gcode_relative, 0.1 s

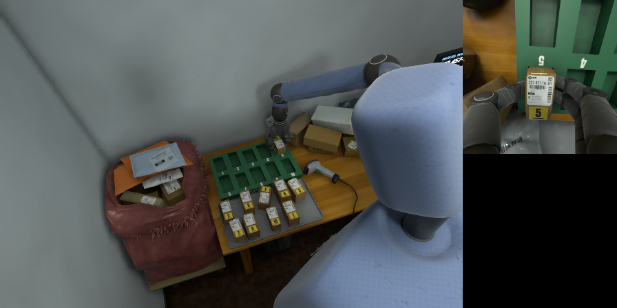R 851 -355 820, 0 -1 -100, 24 97 -1, 42, tips 0 -33 176, 15 32 178, -15 32 178. Base. Camera 11 277 2034, 59 -24 -77, -50 -86 -11

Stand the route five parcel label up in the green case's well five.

G91 G1 X0.0 Y0.0 Z0.0 A0.0 B0.0 C0.0 S27.3
M100 (index) 0.0 -1.1 -1.0
M100 (middle) 0.0 -1.1 -1.1
